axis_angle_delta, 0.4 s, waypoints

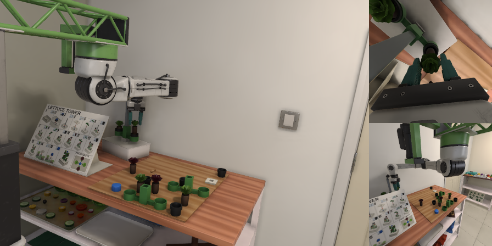R 867 191 199, 0 0 -100, 71 -71 0, 46. Base. Camera -458 -707 570, 89 40 -21, 43 -90 10

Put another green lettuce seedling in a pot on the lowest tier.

position: 0.0 -0.1 -2.7; gripper: 4.5
base: 0.0 0.0 0.0
